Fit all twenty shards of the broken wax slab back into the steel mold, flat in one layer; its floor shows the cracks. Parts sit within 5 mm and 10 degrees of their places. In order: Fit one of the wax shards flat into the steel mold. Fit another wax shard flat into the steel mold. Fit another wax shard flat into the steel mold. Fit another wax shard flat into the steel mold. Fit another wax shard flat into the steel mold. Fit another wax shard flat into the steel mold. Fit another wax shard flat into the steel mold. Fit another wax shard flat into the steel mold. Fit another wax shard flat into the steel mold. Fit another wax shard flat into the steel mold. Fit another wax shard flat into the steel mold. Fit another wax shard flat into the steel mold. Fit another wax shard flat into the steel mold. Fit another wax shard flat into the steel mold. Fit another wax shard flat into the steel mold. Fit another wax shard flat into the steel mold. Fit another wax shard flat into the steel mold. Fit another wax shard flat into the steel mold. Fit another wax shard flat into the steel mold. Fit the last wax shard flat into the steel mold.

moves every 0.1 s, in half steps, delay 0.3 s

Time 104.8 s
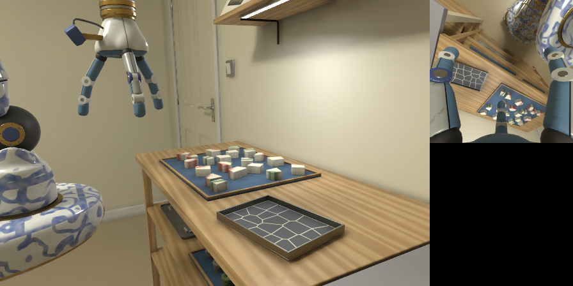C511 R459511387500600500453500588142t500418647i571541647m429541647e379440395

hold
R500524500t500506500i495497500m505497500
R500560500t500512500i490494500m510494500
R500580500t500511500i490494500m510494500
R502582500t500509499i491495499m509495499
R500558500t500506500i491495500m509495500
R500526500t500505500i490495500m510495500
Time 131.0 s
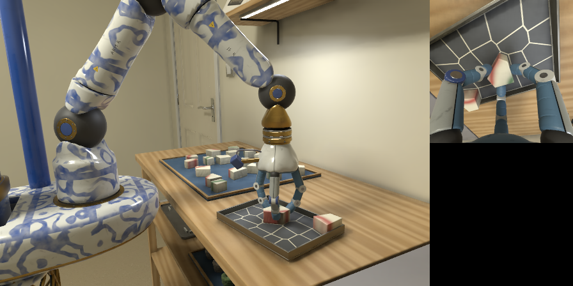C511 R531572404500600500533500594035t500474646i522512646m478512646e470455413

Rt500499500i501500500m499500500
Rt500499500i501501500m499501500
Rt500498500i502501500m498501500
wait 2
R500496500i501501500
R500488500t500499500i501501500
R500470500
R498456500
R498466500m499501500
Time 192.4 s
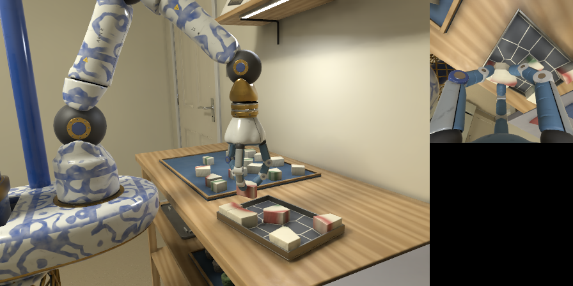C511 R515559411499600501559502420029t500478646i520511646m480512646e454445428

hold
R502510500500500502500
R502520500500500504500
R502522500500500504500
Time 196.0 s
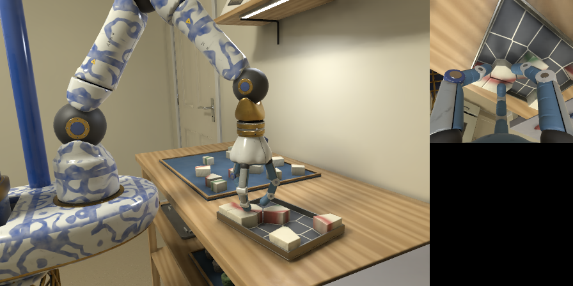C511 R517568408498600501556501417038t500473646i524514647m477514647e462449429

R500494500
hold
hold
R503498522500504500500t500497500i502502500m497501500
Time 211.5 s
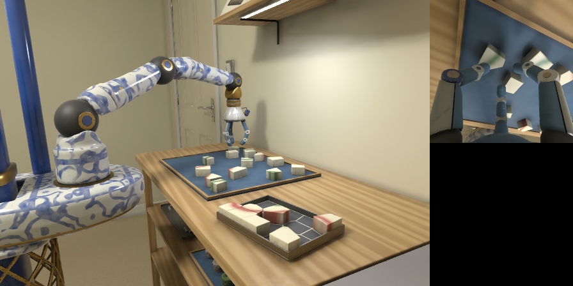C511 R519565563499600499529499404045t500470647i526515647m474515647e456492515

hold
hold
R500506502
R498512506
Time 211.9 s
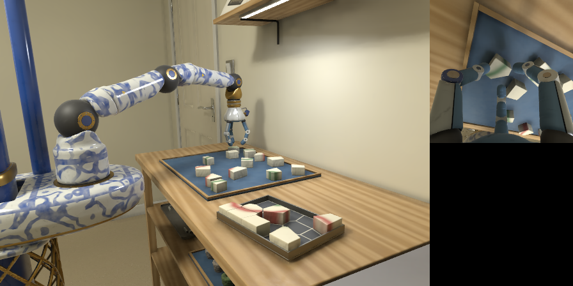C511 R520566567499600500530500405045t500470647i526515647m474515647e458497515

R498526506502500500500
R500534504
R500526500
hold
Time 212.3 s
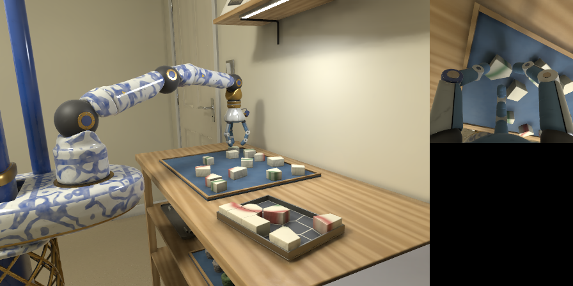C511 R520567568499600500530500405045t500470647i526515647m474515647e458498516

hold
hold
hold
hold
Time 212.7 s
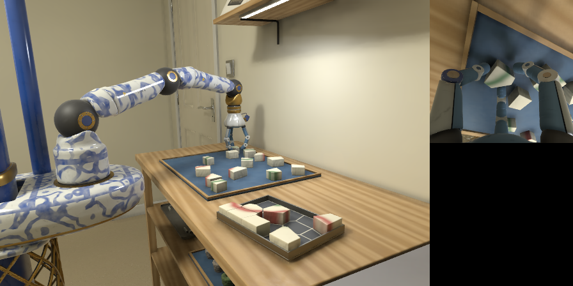C511 R520572568499600501530501405045t500470647i526515647m474515647e458499516

hold
R498500500
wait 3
Rt500505500i495497500m504497500
hold
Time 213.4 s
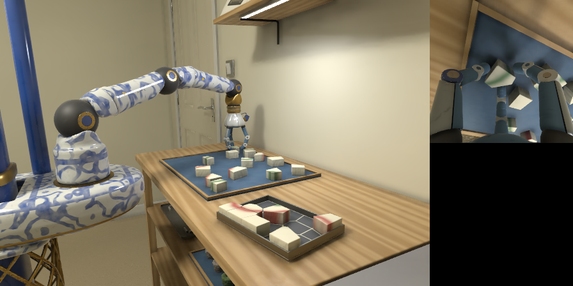C511 R519572568499600501530501405045t500470647i526515647m474515647e458498516

Rt500505500i495497500m504497500
Rt500505500i495497500m505497500
Rt500500499i495497500m501500500
Rt500502499i497498499m503498499
Rt500506498i493496497m507496497
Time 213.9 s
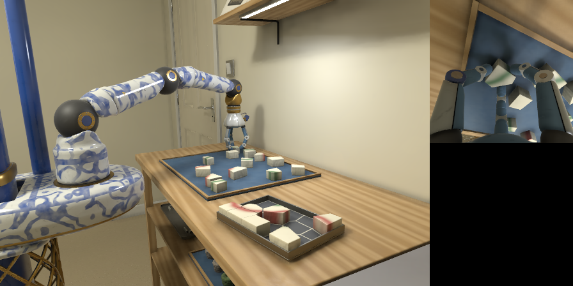C511 R519572568499600501530501405035t500474647i522512647m477513647e458498516

Ri495497497
R500492500m507496497
R500482500
R500466500m507495497
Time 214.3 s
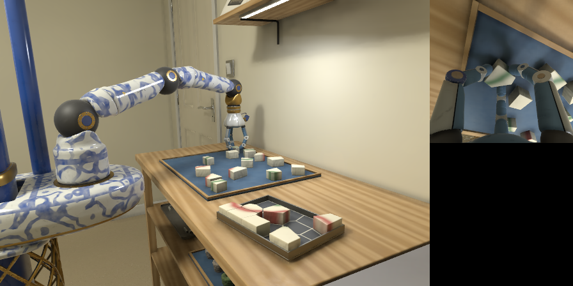C511 R519572568499600501530501405033t500475647i520511647m477513647e458498516

R500450500
R501452486500502500500
R502470464500506500500
R500482432500512500500
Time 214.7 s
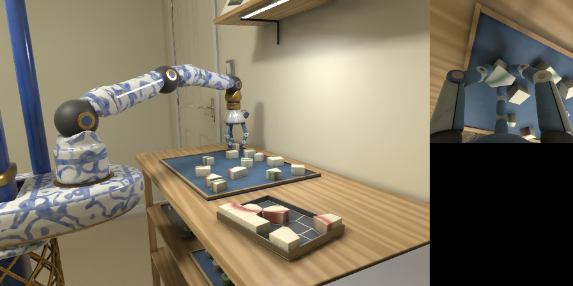C511 R519567568499600501530501405033t500475647i520511647m478513647e458497516

R500482398498520502500
R499478376498524502500i494497497m507494497
R502478364500526500500t500506498i493497497m508494497
R502482362500526500500t500507497i492497497m509494496
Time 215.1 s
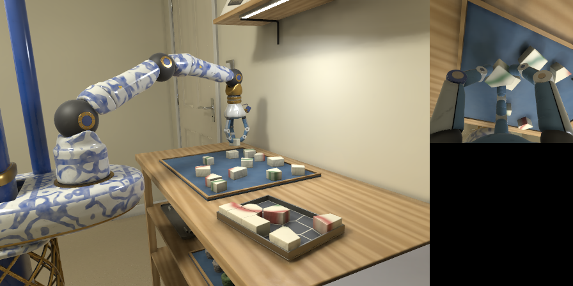C511 R520561559499600501524501403033t500475647i520511647m478513647e455487513

R500488362498526502500m509494496
R502492362498526502500
R502496362498526500500i493496497e490464457
R502498360498526500500
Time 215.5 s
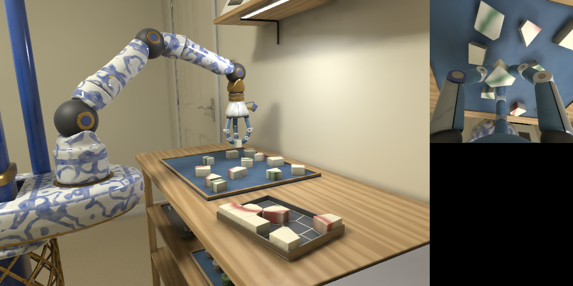C511 R520557531499600501506502400032t500476646i519512646m477513647e450469502

R500500364498524502500
R502500364498524502500
R502500364498526502500
R502498362498526500500
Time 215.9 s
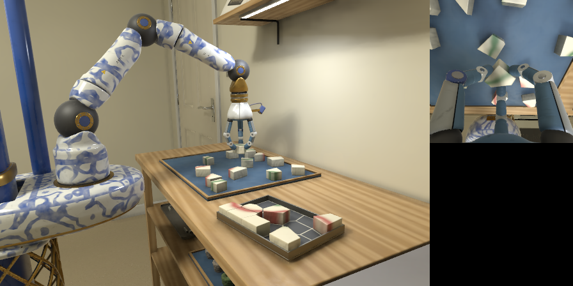C511 R520557502500600501487501401032t500476646i519512646m477513647e447460492

R500498362498526500500
R500500364498526500500
R502502364498526500500
R502506362498526500500
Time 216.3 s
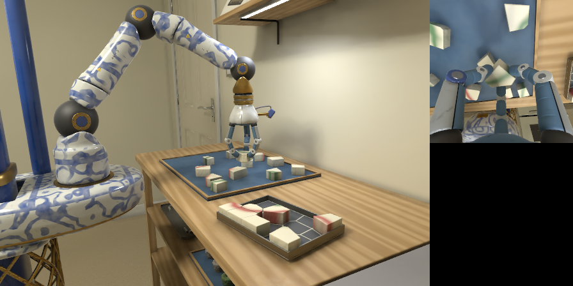C511 R521557477499600501472501404032t500476646i519512646m477513647e449456482

R500508364498524500500
R500510366498524500500
R502508372498524500500
R500506392498520500500
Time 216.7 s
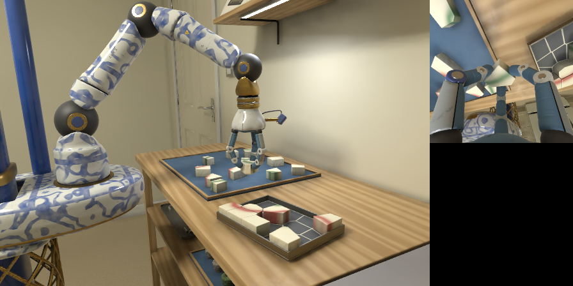C511 R521557448499600501454500411032t500476646i519512646m477513647e453456472

R501504422498514500500
R499502456498508500500
R499502482i494496498
R500500496
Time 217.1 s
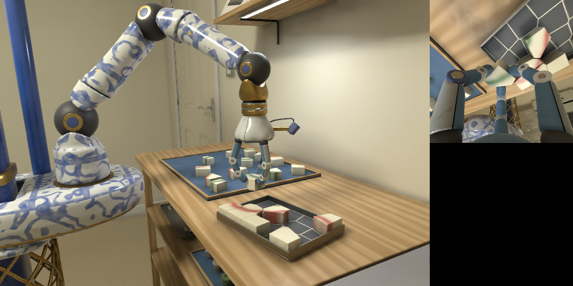C511 R521559422499600500440500420032t500476646i519512646m477513647e461460462

hold
hold
hold
R500510500504496500500
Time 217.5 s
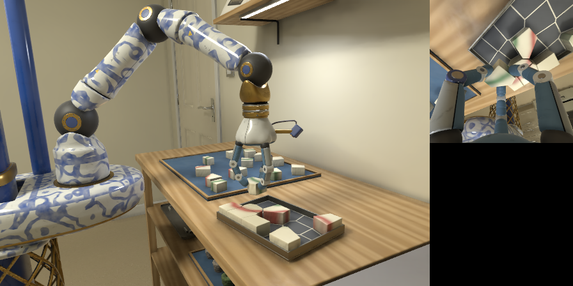C511 R521560416499600500437499422032t500476646i520511646m478513647e462462460

R502522500506492502500
R502524500
R502516502502498502500
R500508502
hold
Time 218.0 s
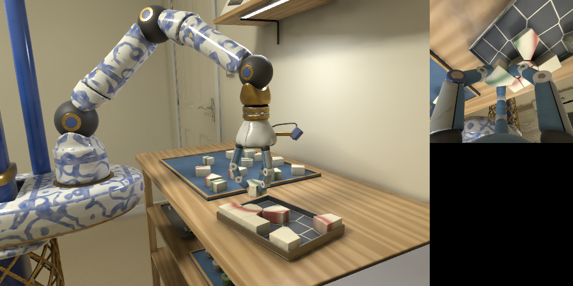C511 R521562416498600502440500420032t500476646i520511646m478513647e464463459

hold
hold
R500506500500498498500
R500512500
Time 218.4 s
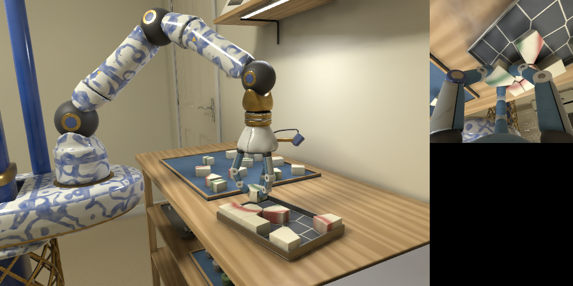C511 R522564417497600502440500420032t500476646i520511646m478513647e465464458

R498516500
R500518500
R500518500
R500516500
R496516498
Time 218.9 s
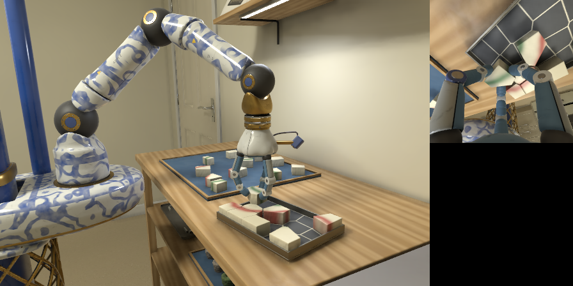C511 R522567417498600503441501419032t500476646i520511646m478513647e465465458

R496516498
R496512498
R498508500
hold
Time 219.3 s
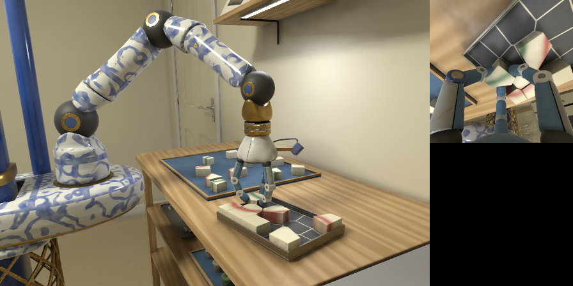C511 R521570417498600502441501419032t500476646i520511646m478513647e467466458

hold
Rt500505499i496497499m507495497
Rt500502499i499499499m502498499
Rt500499500i500501500m499500500
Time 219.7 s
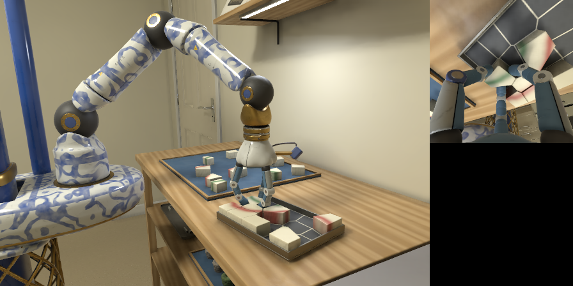C511 R521572416498600503441501419032t500476646i520511646m478513647e467467457

Rt500499500i501501500m499501500
Rt500498500i502501500m499501500
Rt500498500i502501500m498501500
Rt500497500i503502500m498501500
Rt500498500i504502500
hold
Rt500499500
hold
R500496500
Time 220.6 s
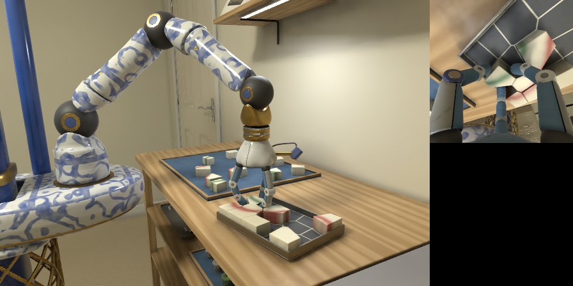C511 R521572416498600503441501419041t500471646i524514647m474515647e467467457

R500488500
R500470500
R500456500
R498466500
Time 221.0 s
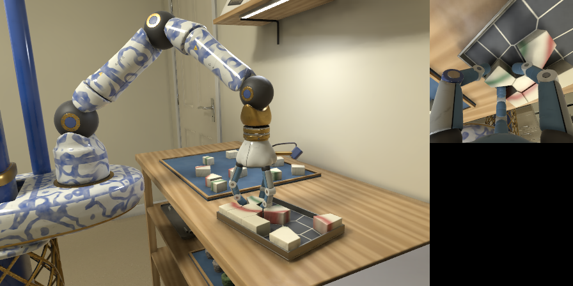C511 R521572416498600502441501419043t500471646i526514647m474515647e467467457

hold
hold
hold
hold
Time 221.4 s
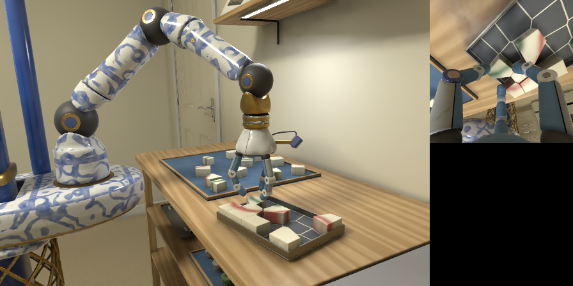C511 R521565416499600502441501419043t500470646i526514647m474515647e464464458

R505498520500484498500t500502500i497499500m503498500
R510496543500464498500i497498499m504498499
R512492575500438498500t500506498i493496497m508495497
R514488595500418500500t500501500i499500500m501499500
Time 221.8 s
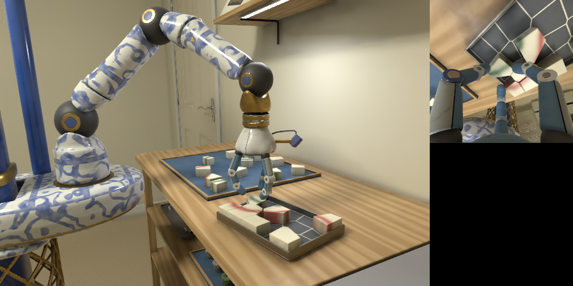C511 R521565417498600502442501419043t500471646i526514647m474515647e464464458

R520486609500408498500t500502499i497498499m504498499
R521486615500404498500t500499501i502501502m498502501
R519492615500404500500
R519496615502402500500i502501501
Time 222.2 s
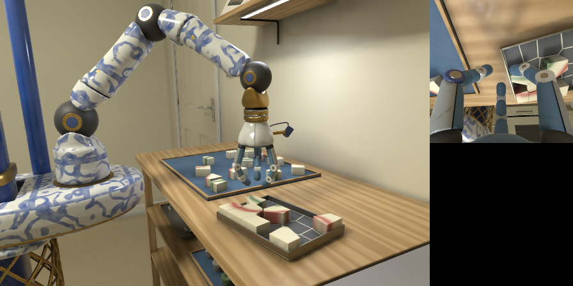C511 R524563433499600502487501401033t500474646i521512645m479512646e461461462

R519500613502404500500
R519500613502404498500
R519500615500402498500
R519500615500402498500
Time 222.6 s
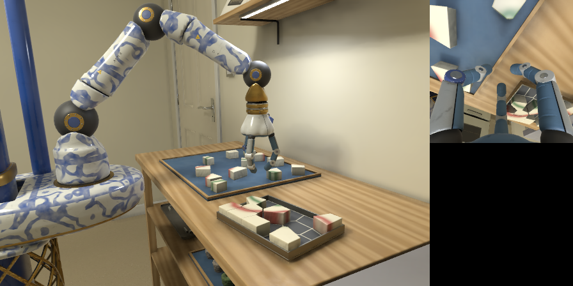C511 R528562457498600501554502416036t500474646i523513647m478513646e458459467

R521500615502402500500
R521500615502402500500
R519502615502402498500
R519504615500404498500
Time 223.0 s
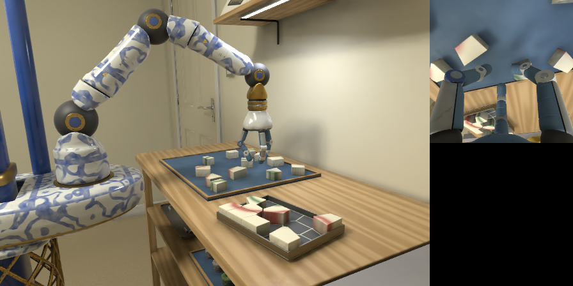C511 R532562481499600500596501472036t500474646i523513647m478513646e460461473

R519508615500404498500
R519512613500404500500
R517512611502406500500
R518514603502412500500
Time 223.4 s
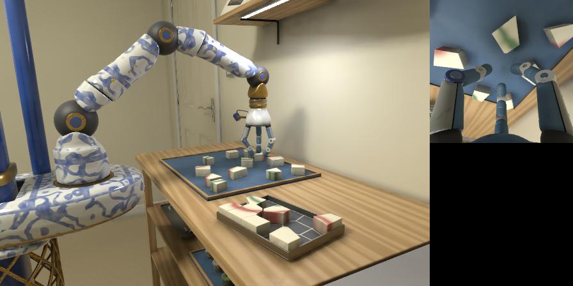C511 R536562505499600500591501541036t500474646i523513647m478513646e464468479

R513510577502432498500
R509508551500456498500
R502502526500478498500
R501502510
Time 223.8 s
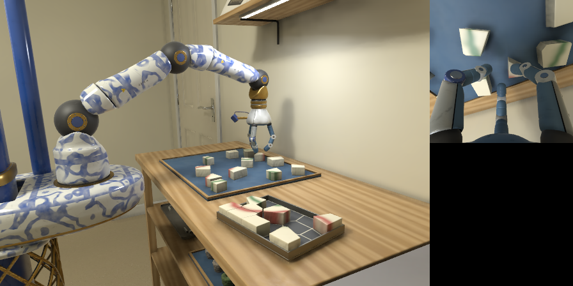C511 R539565526498600500553501585036t500474646i523513647m478513646e471482487

hold
hold
R500504498502500500500
R500512498
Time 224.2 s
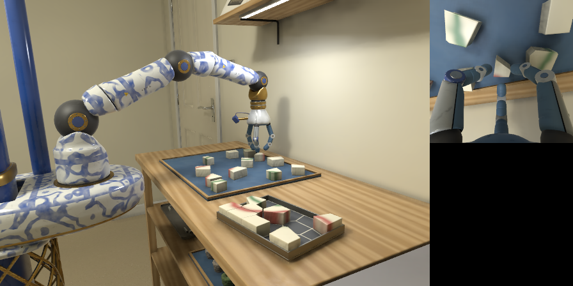C511 R540566533499600500534501594036t500474646i523513647m478513646e472488491

R502522498
R500528500
R500518500
hold
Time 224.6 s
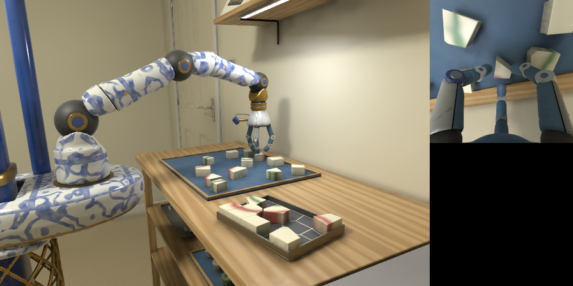C511 R540567532499600500534500594036t500474646i523513647m478513646e473488490

R500500500
hold
Rt500502500i498499500m502499500
Rt500505500i496498500m504498500
Ri496498500
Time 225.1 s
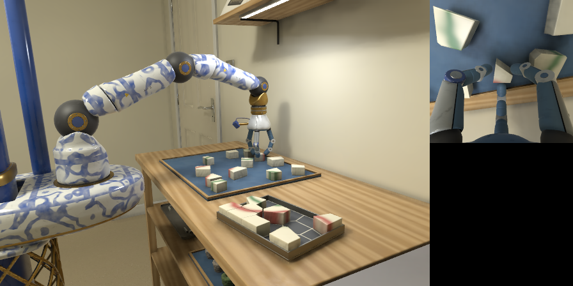C511 R540571532499600500534500594036t500474646i523513647m478513646e473489491

Rt500505500i496498500m504497500
Rt500505500i496498500m504497500
Rt500501500i498499500m501499500
Rt500503498i494497497m505497497
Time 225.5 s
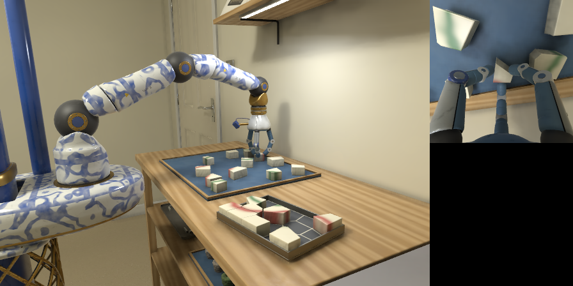C511 R540571532499600500534500594028t500478646i520511647m481512646e473489491

Rt500506497i491495495m508496496
R500498498
R500488498t500505498
R500474500i493496497
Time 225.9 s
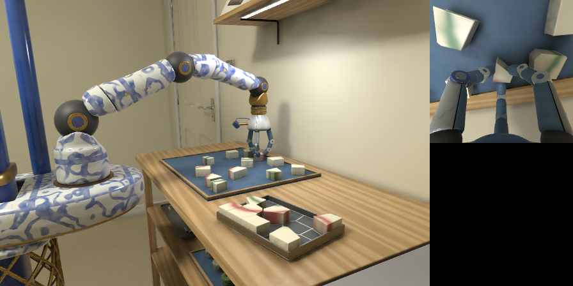C511 R540571532499600501534500594025t500480646i518511647m482510646e473489491

R500458500
R498448496500502500500m508497497
R493460478500514500500
R487476453500530500500
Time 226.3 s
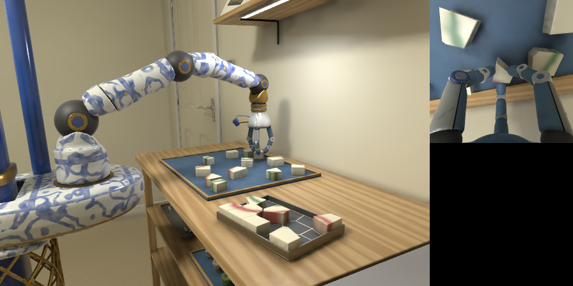C511 R540567532499600501534500594025t500480646i518510646m482510646e473488490

R481482419500552500500
R474478390500568500500
R469476376500578502500
R467478372500582502500
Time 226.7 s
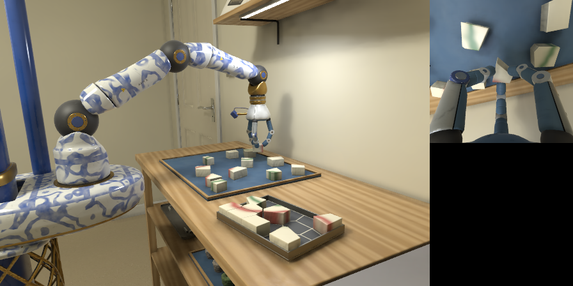C511 R539560526500600501547499588025t500480646i518510646m482510646e470481487

R468488370500584502500
R468494370500582502500i493495497m509498497
R468498370500582502500
R468500370498582502500
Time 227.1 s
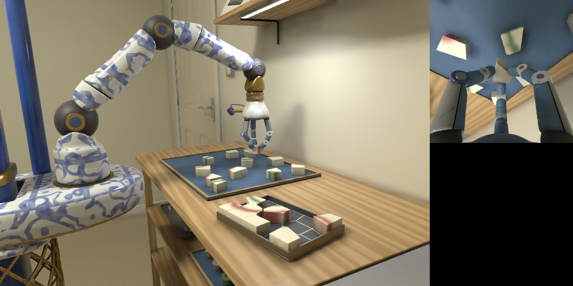C511 R532556500500600501587499549025t500480646i518510646m482510646e462465476

R469500372498582502500
R469500372500582502500
R469498372500580500500
R467500372498580502500
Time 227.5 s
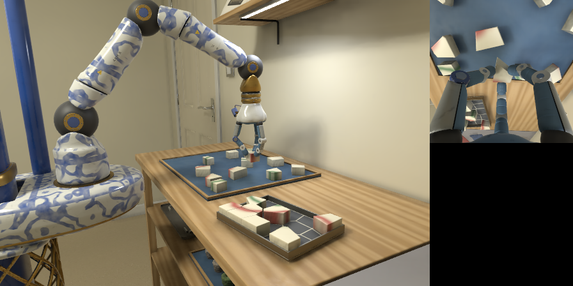C511 R526556473500600501600500491025t500480646i519510646m483511646e454456468

R467504374498582502500
R467512372500582502500
R469512378500576500500
R473512388498572500500
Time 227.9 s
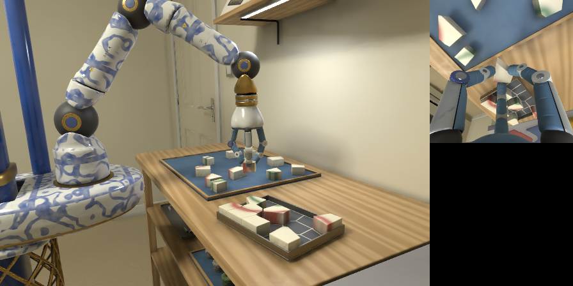C511 R519556446500600501577501437025t500480646i519510646m483511646e450452461

R479508415498556500500
R485504441498538500500
R492502469498518500500i491497497m507497497
R499500490
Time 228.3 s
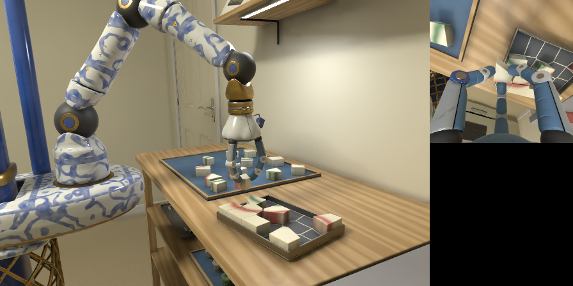C511 R513559422500600501533501406025t500480646i519510646m483511646e452453455

hold
hold
R500510502496492502500
R500520502492488504500
